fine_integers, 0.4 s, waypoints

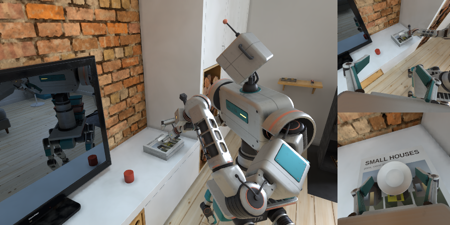R 414 -648 91, 50 -55 -67, -74 -67 -1, 132. L 480 27 546, 8 -74 -67, -99 2 -14, 144. Camera 721 876 994, -21 -90 -39, -97 23 -2
41392,-64764,9144,23854,-10596,10587,13202,48014,2650,54642,16942,-18329,8912,14400

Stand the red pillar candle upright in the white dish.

41704,-60726,13366,24214,-10094,10741,13199,48004,2662,54650,16938,-18328,8916,14399
